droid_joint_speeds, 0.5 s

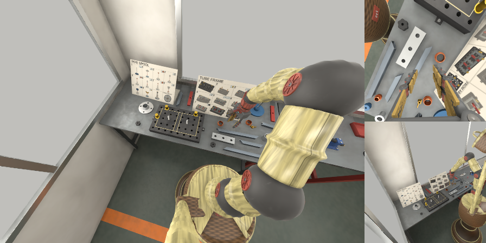R joints 17 6 33 105 1 36 50, 485 -136 129, -1 1 -100, 93 37 0, 45. Torso joints 237. Base. Camera 42 195 891, 49 3 -87, 7 -100 0

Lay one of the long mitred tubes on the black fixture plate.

[0.33, 0.13, 0.10, -0.04, -0.01, -0.21, 0.57, 0.66, 0.000, 0.000, 0.000, 0.000]
